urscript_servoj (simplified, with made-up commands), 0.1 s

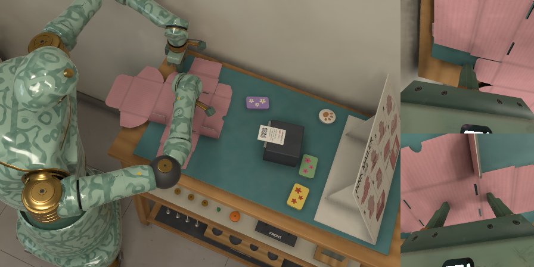R joints 100 -3 -88 73 -132 111 65, 524 78 27, 0 0 -100, -42 -91 0, 88. L joints 113 59 -105 105 -118 95 -9, 523 313 24, 1 -1 -100, -43 -90 0, 0. Torso joints 186. Base. Camera 437 -708 1358, 8 48 -87, 99 -14 1
right: servoj([1.7479, -0.0599, -1.5283, 1.2685, -2.3093, 1.9337, 1.1277])
right: rq_move(51)
left: servoj([1.9776, 1.0382, -1.8372, 1.8399, -2.0562, 1.6646, -0.1498])
left: rq_move(255)
set_torso([0.186])
set_base([0.000, 0.000, 0.0000])

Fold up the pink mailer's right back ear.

right: servoj([1.7326, -0.0590, -1.5345, 1.2653, -2.3148, 1.9213, 1.1309])
left: servoj([1.9771, 1.0353, -1.8373, 1.8390, -2.0563, 1.6652, -0.1480])
left: rq_move(254)
set_torso([0.185])
set_base([0.000, 0.000, -0.0002])
